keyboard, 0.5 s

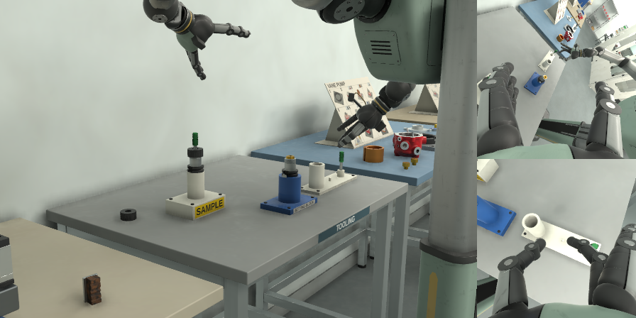R 332 362 1827, -68 72 12, 17 0 99, 34, tips 0 -27 145, 23 100 131, 0 25 147, -23 102 130. L -44 67 1483, 54 46 71, 77 -60 -20, 126, tips 0 76 145, 23 -74 147, 0 -74 147, -23 -74 147. Base. Camera 1369, 0 22 97, 100 0 0

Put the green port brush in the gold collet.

R> d51 f32 w60 i1 e9 j4 x10 thumb 0 2 0 index 0 0 1 middle 0 -3 0
